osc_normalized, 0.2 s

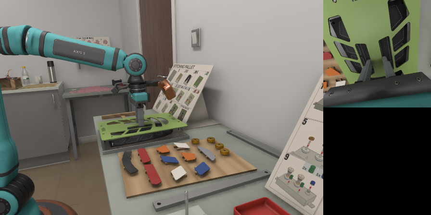R 524 -285 61, 0 0 -100, 30 95 0, 31. Camera 112 -980 310, 58 78 -24, 79 -61 -4

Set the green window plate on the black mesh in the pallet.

[-0.002, 0.000, -0.057, 0.000, 0.000, 0.000, 0.53]
